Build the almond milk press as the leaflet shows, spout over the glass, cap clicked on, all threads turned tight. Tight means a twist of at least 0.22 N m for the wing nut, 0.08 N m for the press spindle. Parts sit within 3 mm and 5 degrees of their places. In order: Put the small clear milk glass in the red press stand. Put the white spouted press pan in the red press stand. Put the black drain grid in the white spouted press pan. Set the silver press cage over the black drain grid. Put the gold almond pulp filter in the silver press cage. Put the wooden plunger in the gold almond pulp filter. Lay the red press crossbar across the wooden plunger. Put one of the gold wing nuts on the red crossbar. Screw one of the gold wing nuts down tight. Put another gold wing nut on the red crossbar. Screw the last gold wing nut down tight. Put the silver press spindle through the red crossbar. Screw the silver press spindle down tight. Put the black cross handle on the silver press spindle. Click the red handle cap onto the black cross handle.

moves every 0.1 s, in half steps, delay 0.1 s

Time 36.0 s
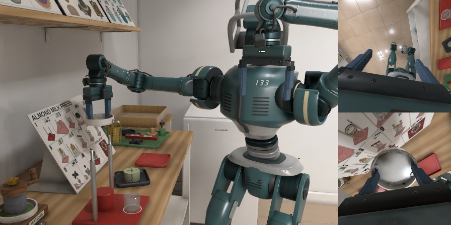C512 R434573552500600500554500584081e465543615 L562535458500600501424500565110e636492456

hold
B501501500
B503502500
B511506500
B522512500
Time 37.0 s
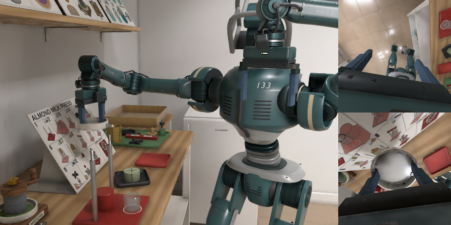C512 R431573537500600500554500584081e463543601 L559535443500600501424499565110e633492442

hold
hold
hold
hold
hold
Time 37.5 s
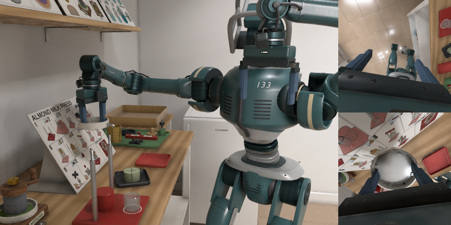C512 R431573539500600500554500584081e463543602 L560534444500600501424500565110e634492442

hold
R500500500
hold
R500500500
R501504487
R498508472
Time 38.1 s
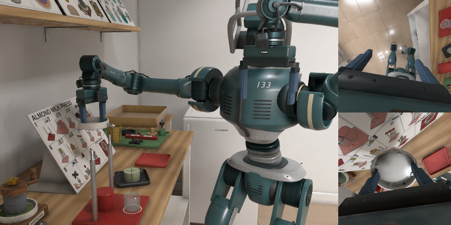C512 R431573538500600500554500584081e463543601 L560534444500600501424500565110e634492442

R498518448500498500500
R496526425500496500500
R495530411500496500500
R495530405500496500500
R495530408500496500500
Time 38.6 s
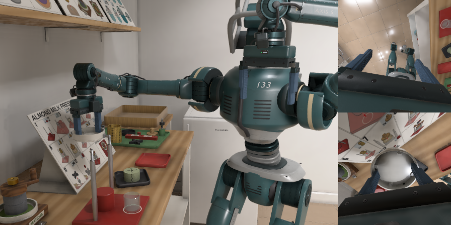C512 R430580520500600500552500585081e459545588 L560535444500600501424500565110e634492442

R495532408500496500500
R496532407499496502500
R499532406499496502500
R502534406
R506536407500496500500
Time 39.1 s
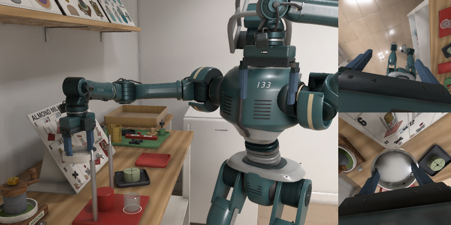C512 R429589494500600500549499587081e458547564 L560534444500600501424500565110e634492442

R515536412
R520534422
R519526442
R516518463
R509508484
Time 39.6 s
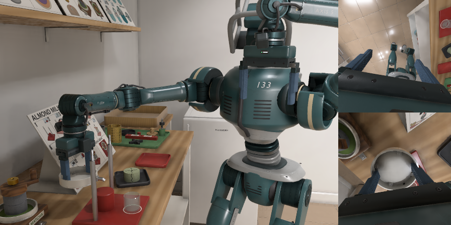C512 R433598474500600501548499588081e463550542 L560535444500600501424500565110e634492442

R501502496
hold
hold
R517500499
R538502496
R558506494
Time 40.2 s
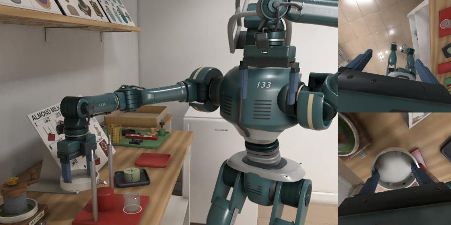C512 R435599472500600500548500588081e464550541 L560535444500600501424500565110e634492442

R569508494
R562508493500498500500
R545506494
R523508498
R508512499
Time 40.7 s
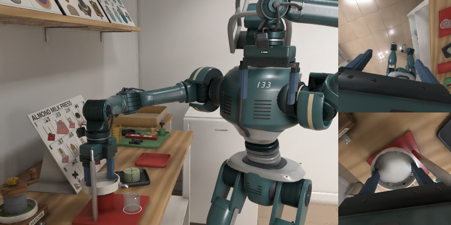C512 R451601470499600500547500588081e463553544 L560535444500600501424500565110e634492442

R500514500
R500512500
R500508500
hold
hold
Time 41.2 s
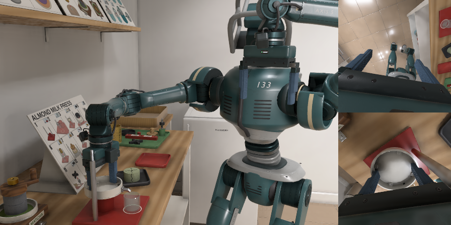C512 R452604470500600500547500588081e463554544 L560534444500600501424500565110e634492442

hold
R500502500500500500490
R500502500498500499490
R499502502498500499490
hold
R500490500
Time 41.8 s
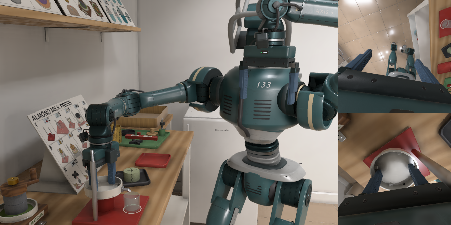C512 R452604470500600500547500588068e463555544 L560535444500600501424500565110e634492442

R500476500
R489458506
R469446518
R447446531500500500503
R428458541
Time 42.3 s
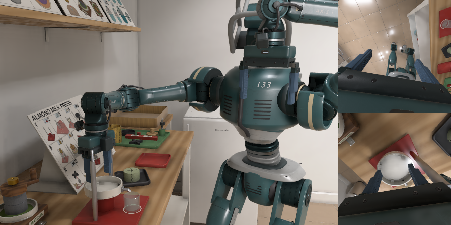C512 R447594473500600499547501588068e462551545 L560534444500600501424500565110e634492442

R426472555
R438482568500502500500
R454490584500506500473
R473494596502508501500
R489500601502508501500
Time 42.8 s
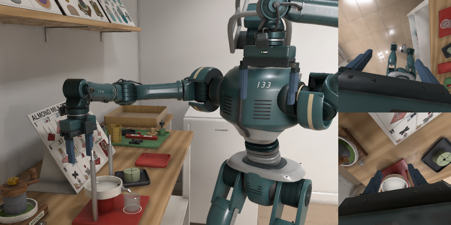C512 R431588492500600499549500587061e459547558 L560535444500600501424500565110e634492442

R500504603500508500500
R506504603500508500500
R507504604501508498500
R509506606501508498500
R510506604501508498500
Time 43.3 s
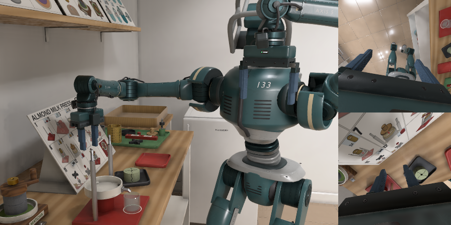C512 R431589521500600500556501583044e459548587 L560534444500600501424499565110e634492442

R507506604500508500500
R507506604500508500500
R507504604501508498500
R509504606501508498500
R509506603500510500500
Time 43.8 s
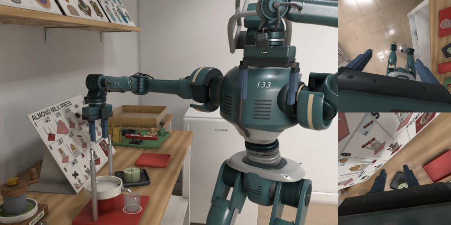C512 R434591550500600500562500578044e469546613 L560535444500600501424500565110e634492442

R509506603500508500500
R507504604501508498500e561484564
R507504604501508498500e564490558
R509506603500508500500e566490552
R509506603500508500500e564490545
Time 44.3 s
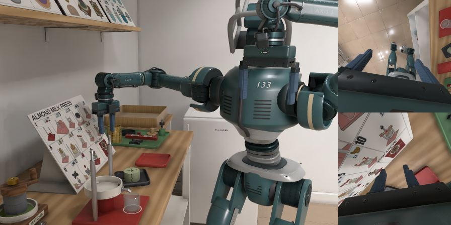C512 R436592579500600500568500573044e486541632 L560534444500600501424500565110e634492442

R507506604500508500500
R506504606500510500500
R507506604503510500500
R509504606503508500500
R509504603500508500500e548498518
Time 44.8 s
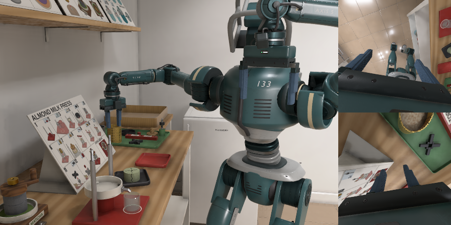C512 R439594609500600500574500567044e504538643 L560535444500600501424500565110e634492442

R507506604500508500500e545502515
R507506604500508500500e538500511
R507504604502508501500e532498509
R509504606502508501500e523502507
R509504606500510500500e515504505
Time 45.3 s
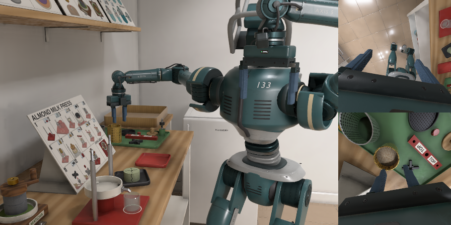C512 R441595637500600500579501561044e515538647 L560534444500600501424500565110e634492442

R507508604501510498500e509506502
R507512604503508500500
R507524599502506501500
R506536587502508501500
R503552566
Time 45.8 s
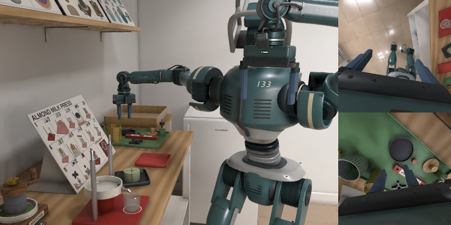C512 R444599666500600499584500555044e517540647 L560535444500600501424499565110e634492442

R501568535500502500500
R498566514e490532499
R497550503e496526499 Le499504502
R500530500
R500512500
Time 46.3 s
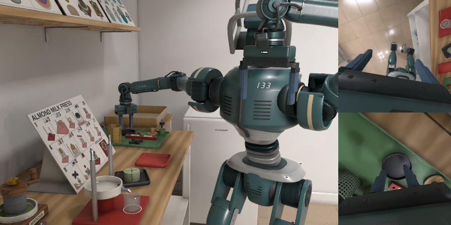C512 R444615673500600499585500553044e513547647 L560534444500600501424500565110e634492442

hold
hold
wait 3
R500500503
hold
hold
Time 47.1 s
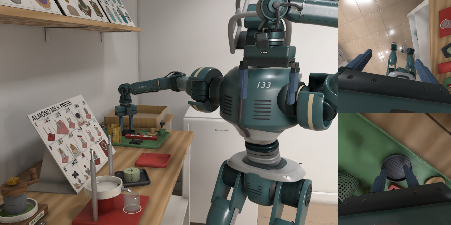C512 R444615673500600499585500553044e513547647 L560535444500600501424500565110e634492442

hold
R505508497
R512516495
R510522498502502501500
R503522500502502501516
R500514500500500500500
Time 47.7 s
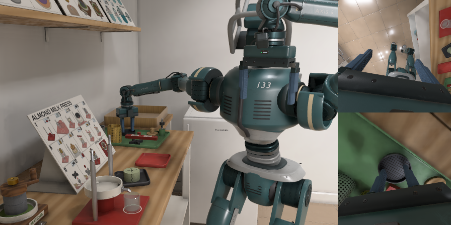C512 R446619673500600500585500553044e515548647 L560534444500600501424500565110e634492442

hold
hold
hold
hold
R500484500
R500464500
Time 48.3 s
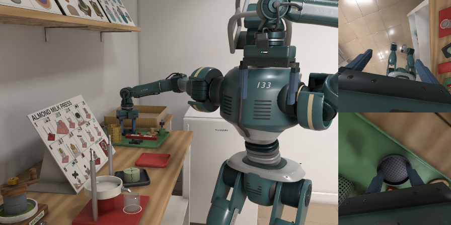C512 R446620673500600500585500553057e515548647 L560535444500600501424500565110e634492442

R501436498
R501416496e507472504
R500418482
R498432459
R496450428
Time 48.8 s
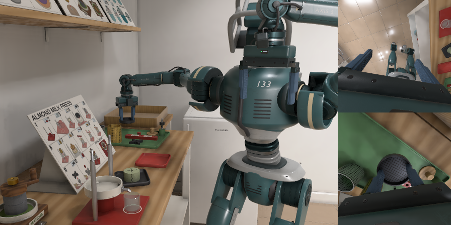C512 R446601670499600500585500553056e517542648 L560534444500600501424500565110e634492442

R495466408
R494478397e503490500
R494488394498500499500e496500499
R494494394
R494496391
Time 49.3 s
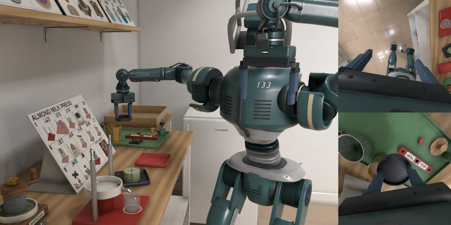C512 R444594643500600500585500553057e520537648 L560534444500600501424500565110e634492442

R495496390
R494494391
R492494393498500499500e455506488
R494496394e454508486
R494496394e448504481
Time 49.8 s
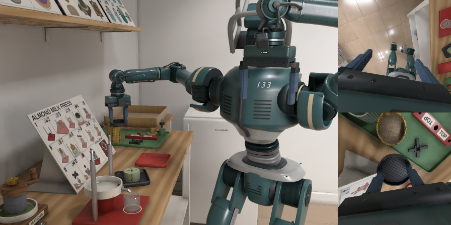C512 R442592613500600500585500553057e511536646 L560535444500600501424500565110e634492442

R495494393e443506477
R495494393e436512471
R494494394
R494494394
R495496393
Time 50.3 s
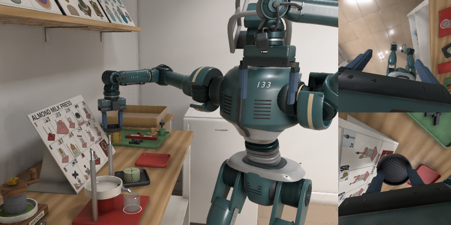C512 R441591584499600500585500552057e495538638 L560534444500600501424500565110e634492442

R494496394
R494494391
R495494393
R494494394
R494494394498500499500
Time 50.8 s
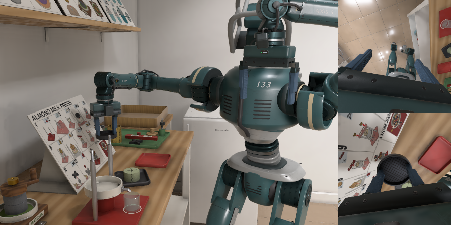C512 R439589554499600500585500552057e475544622 L560535444500600501424500565110e634492442

R494494394
R495496393500500500500
R494496394e460508402
R494494391
R494492394
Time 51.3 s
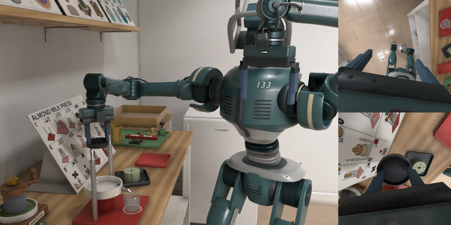C512 R437588524500600500585500552057e461549596 L560535444500600501424500565110e634492442

R494494394
R494496394
R495496393
R495494393
R497496394
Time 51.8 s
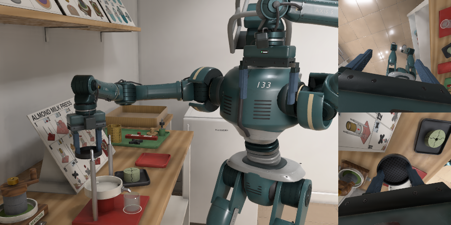C512 R436586494500600500585500552057e457549566 L560534444500600501424500565110e634492442

R504500400500500500500
R524506420
R544516443
R561530466
R568540482
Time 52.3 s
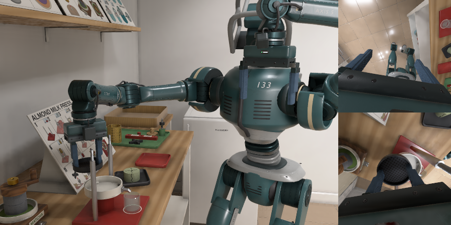C512 R442588472500600501585500552057e463547543 L560535444500600501424500565110e634492442

R548540494
R521532497
R507518498
R503506500
hold
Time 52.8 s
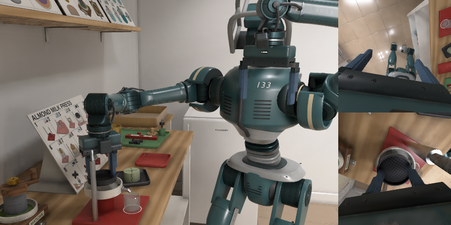C512 R451597470500600500585500552057e463553543 L560535444500600501424500565110e634492442

hold
R500506500
R500512497
R501514498
R501514498
R500514500
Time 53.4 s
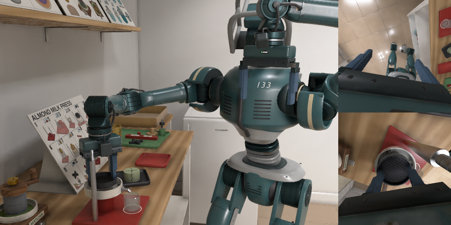C512 R452599470500600500585500552057e463554543 L560535444500600501424500565110e634492442

R500514500
R500514500
R500514500
R500514500
R500512500
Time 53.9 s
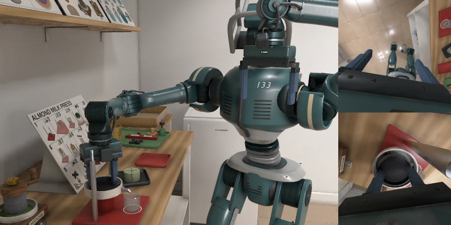C512 R452603470500600500585500552057e463555543 L560534444500600501424500565110e634492442

hold
hold
R500504500498500499490
hold
hold
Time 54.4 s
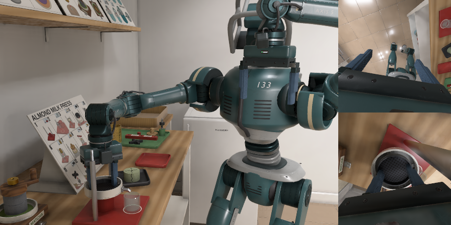C512 R452604470500600500585500552054e463556544 L560534444500600501424500565110e634492442

hold
R500492500
R502476501
R514460502
R534452506
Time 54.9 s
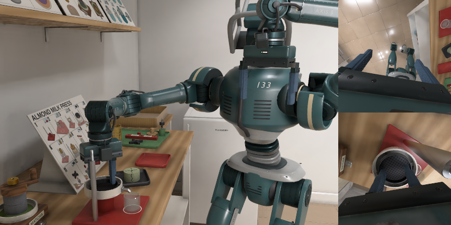C512 R452601470500600499585500552047e463555544 L560535444500600501424500565110e634492442

R556460512
R575478520
R582494539
R571500567503500500500
R553500588501500498540
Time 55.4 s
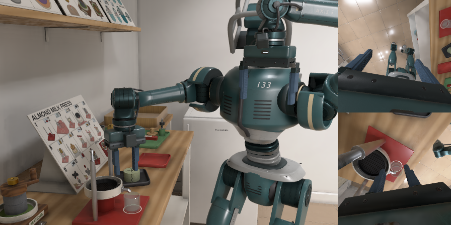C512 R470594477499600499585501552047e461554549 L560535444500600501424500565110e634492442

R537500601501500498540
R525500606501500498540
R519500609501500498532
R506498609
R489492610
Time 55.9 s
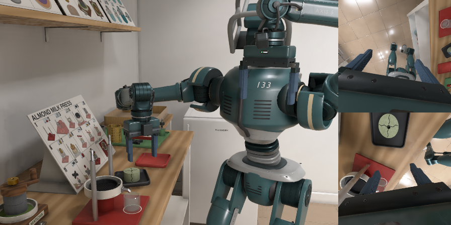C512 R479593505500600499585501552081e458555573 L560535444500600501424499565110e634492442

R476486607
R465482605
R456480600
R452478596
R449478596
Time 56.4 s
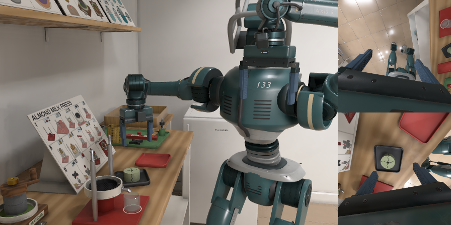C512 R470589534500600499585500552091e464549604 L560534444500600501424499565110e634492442

R449476596502500501500
R449476593
R449476593
R450478594500500500500e558486555
R449476596e556492548
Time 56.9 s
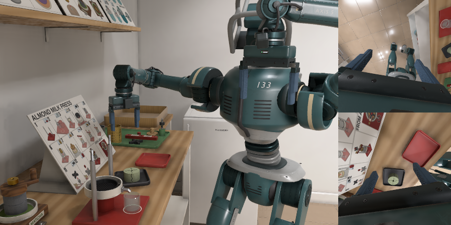C512 R456582560500600500585500552091e481541628 L560534444500600501424499565110e634492442

R450476594
R450478594
R450478594
R449476593
R449476593e522482511
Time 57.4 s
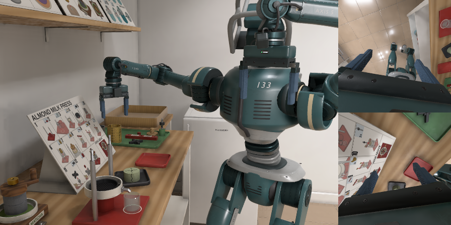C512 R443576587501600499585500552091e494538637 L560534444500600501424500565110e634492442

R450478594e520468507
R450478594e510470501
R449478593e504468495
R449478593e497476492
R449478593e483482486
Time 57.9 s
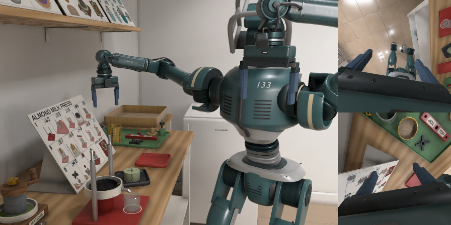C512 R429569613501600500585499552091e497531638 L560534444500600501424500565110e634492442

R447480592500500503500e475484481
R447482595e464490474
R451492590e457494468
R453506581e447502460
R460528568
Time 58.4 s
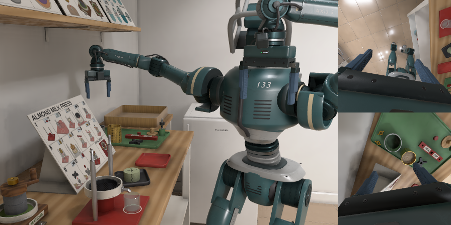C512 R415564639500600499585500552091e489527632 L560534444500600501424500565110e634492442

R475556542
R486574522
R493588508
R496596499
R497600497
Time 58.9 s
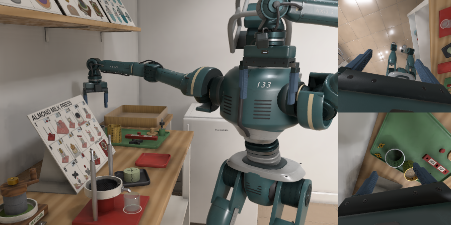C512 R411583647500600500585500553091e483533628 L560534444500600501424500565110e634492442

R500594497
R501572498
R502542501
R500518500
hold
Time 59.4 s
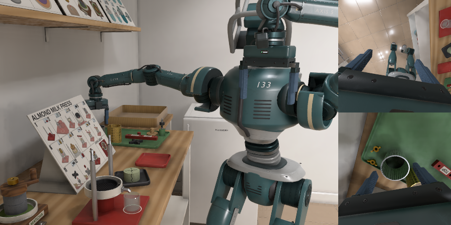C512 R411602647500600500585500552091e483537629 L560534444500600501424500565110e634492442

hold
R502508501
R503516500
R503526500
R500530500
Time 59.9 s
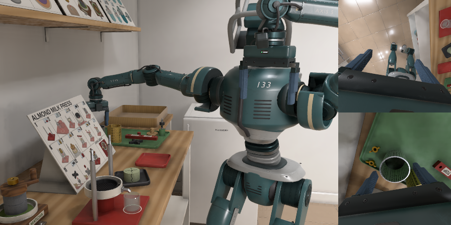C512 R411604647500600500585500553091e482537629 L560534444500600501424500565110e634492442

R500526500
R500520500
hold
hold
R500500500
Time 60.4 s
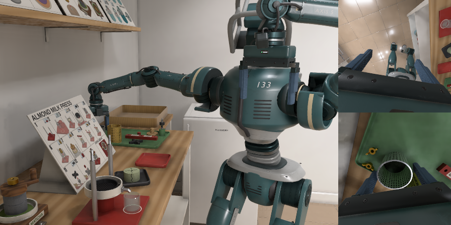C512 R411610647500600500585500553091e481539628 L560534444500600501424500565110e634492442

R500500500500500500481
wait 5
R500500500500500500494
hold
hold
hold
hold
R500484500
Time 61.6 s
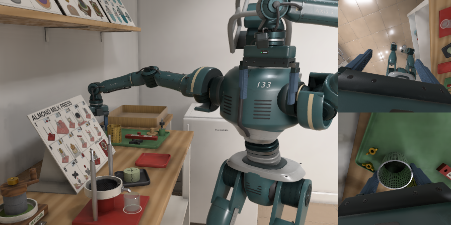C512 R411610647500600500585500552077e481539628 L560534444500600501424500565110e634492442

R500464500
R502434501
R502408501
R502396501
R502396501e498490499
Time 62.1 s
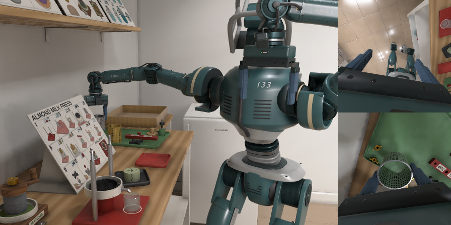C512 R411593647500600500585500552077e483535629 L560534444500600501424500565110e634492442

R500402500e492492491
R500408497
R510422482
R520438462
R531456437
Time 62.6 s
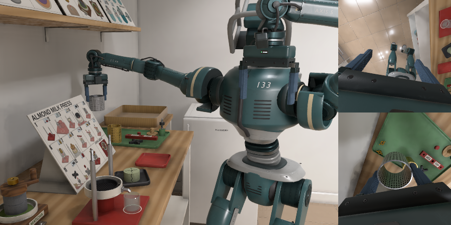C512 R412568644500600500585500552077e483530628 L559535444500600501424500565110e634492442

R542476418
R550492409
R553504405e539496526
R551508401
R550510403
